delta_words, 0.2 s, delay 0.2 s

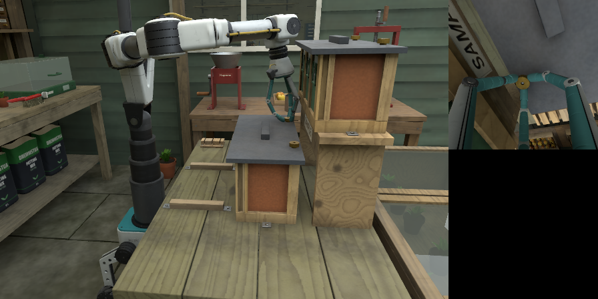R 210 295 1058, 18 98 -1, -48 9 87, 19, tips 0 -17 199, 14 6 198, -12 9 199. Base. Camera 500, -1 36 93, 100 2 0

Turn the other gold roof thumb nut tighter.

R right 0 cw 6 open 17t500531487i460482479m536474479 B500500500
